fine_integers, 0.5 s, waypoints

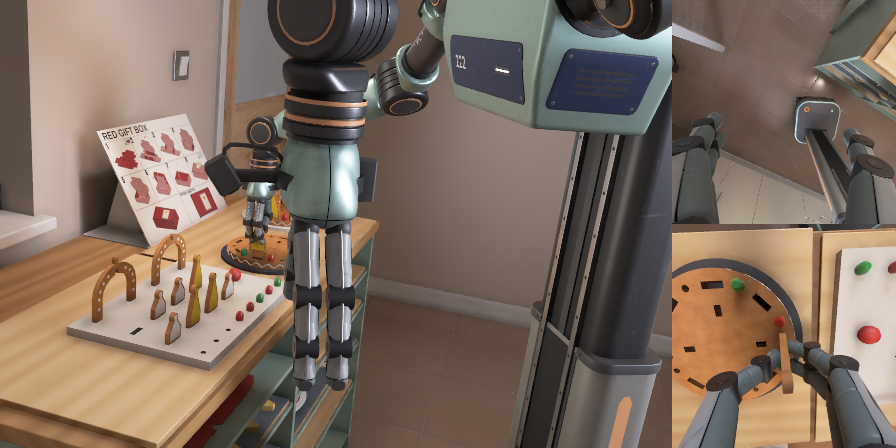R 329 -627 89, 0 6 -100, 47 88 6, 3, tips 0 -10 145, 12 10 146, -12 10 146. L 387 344 343, 0 0 -100, 0 -100 0, 126, tips 0 75 145, 12 -74 147, -12 -74 147. Base. Camera 478 825 573, -21 -93 -29, -98 19 10
32893,-62725,8867,-7603,-30355,-957,310,0,-1010,14473,1152,1009,14628,-1151,1010,14629,38725,34352,34344,31413,-1,-31,12610,0,7515,14544,1151,-7409,14653,-1151,-7409,14653,0,0,0

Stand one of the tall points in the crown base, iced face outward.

32882,-62798,7892,-7600,-30339,-972,0,0,76,13971,1152,159,14283,-1151,158,14282,38694,34395,34342,31396,-4,-29,12610,0,7516,14543,1151,-7410,14652,-1151,-7410,14652,6,41,7
